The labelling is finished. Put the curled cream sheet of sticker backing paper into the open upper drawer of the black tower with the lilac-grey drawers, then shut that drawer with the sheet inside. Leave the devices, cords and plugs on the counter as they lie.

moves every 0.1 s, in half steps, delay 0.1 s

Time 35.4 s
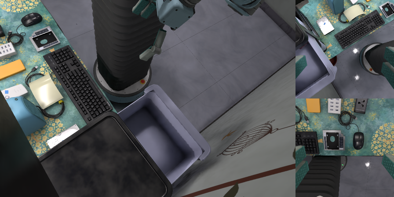C565 R371652428500600500440500580120e417612462 L514597333456590499491497600120e581579361

hold
L488510498503498503500
L470524496509496507500
L453540492517494510500
L443548490522492515500
L433558487523490518500
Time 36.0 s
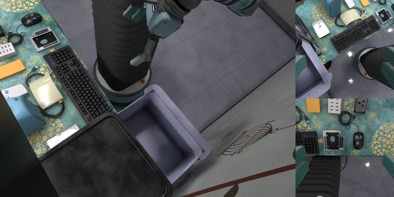C565 R371652428500600500440500580120e417612462 L508604332452588506489487599120e580579361

L425568489525486522500
L426576491523484523500
L430574494521482524500
L437576495519480524500
L442578497519476524500
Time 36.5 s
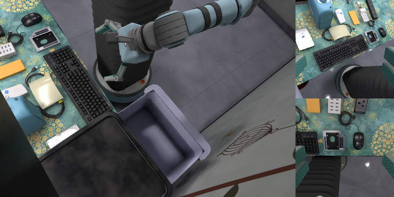C565 R371652428500600500440500580120e417613462 L490623331437576517481464591120e575578358

L449576498517474523500
L456576499514470522500
L468572501511468519500
L477568503510468518500
L487564506509466516500
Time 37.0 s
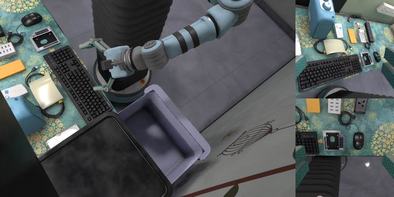C565 R371652428500600500440500580120e417613462 L479642331421560509469447579120e572583355

L493560509508466514500
L499554513507466512500
L505546515507466512500
L510540518507464512500
L514534518507464510500e530558528
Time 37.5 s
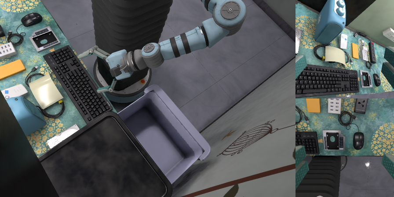C565 R371652428500600500440500580120e417613462 L479656334414550489455437563120e576595357

L515538515508462508500e538592547
L511544519512466502491e534620564
L501548523513468501500
L491548526514470503481
L479554522514470503500
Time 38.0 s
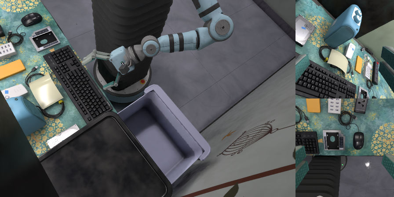C565 R371652428500600500440500580120e417612462 L481666338418548467442430542113e584621371

L466560521515470500490
L450566522516470497500
L440570522518470496488
L431570521520472496500
L424570522521474493490
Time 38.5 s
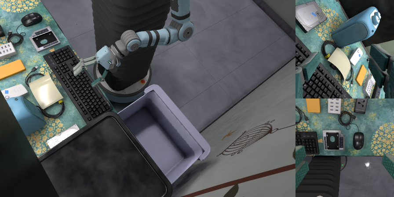C565 R371652428500600500440500580120e417612462 L471682344429553453434426516084e565656398

L424568522522476490500
L423566523521478489500
L427560523519480489500
L433556522519482489500
L442548521515484489500
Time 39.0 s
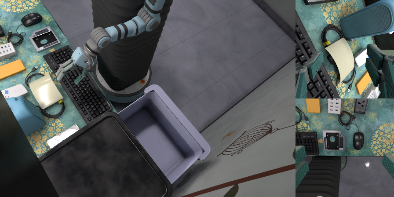C565 R371652428500600500440500580120e417613462 L448701351445568452428432486074e531664414

L452536521511488491500
L469524514508492494500
L487512506
hold
hold
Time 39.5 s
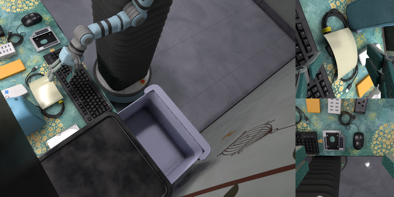C565 R371652428500600500440500580120e417612462 L439708355452575454426438475074e516662416

hold
hold
hold
L501500497
hold
hold
